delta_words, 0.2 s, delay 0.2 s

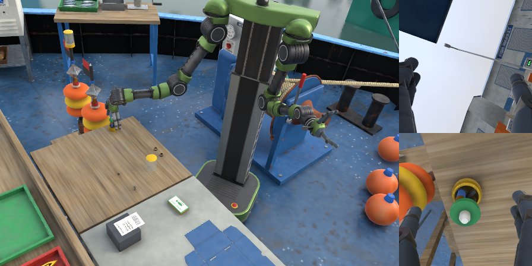R -402 1308 1682, -6 100 2, 57 5 -82, 126, tips 0 -75 146, 12 74 147, -12 74 147. L 687 879 1194, 25 -59 -77, 18 81 -56, 126, tips 0 75 145, 12 -74 147, -12 -74 147. Base. Camera 2178, 6 63 78, 100 -10 0

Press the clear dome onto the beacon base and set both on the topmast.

R right 2 up 18 away 1t500500500i500500500m500500500 L right 0 tipaway 0 B500500500
